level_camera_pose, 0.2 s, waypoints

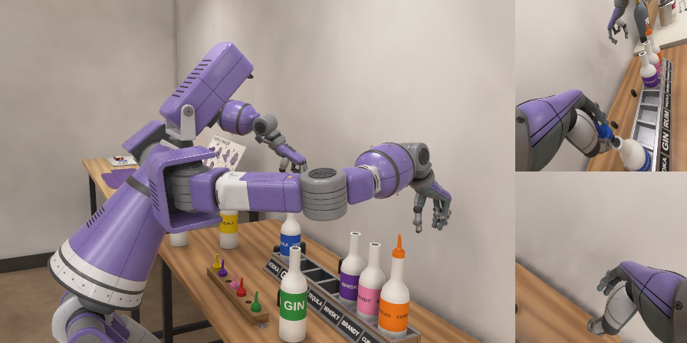R 453 401 1179, 0 100 0, 88 0 48, 52, tips 15 13 124, 24 80 125, 6 80 125, -10 40 66. L 126 387 1550, 1 100 0, -96 0 28, 21, tips 16 -27 124, 25 -63 126, 5 -63 125, -11 -43 56. Base. Camera 703, 0 22 98, 100 -2 0
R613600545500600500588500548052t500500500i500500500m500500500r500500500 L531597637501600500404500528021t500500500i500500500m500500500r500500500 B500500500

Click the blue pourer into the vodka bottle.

L531598637501600500404500528006t502476492i497515495m500509497
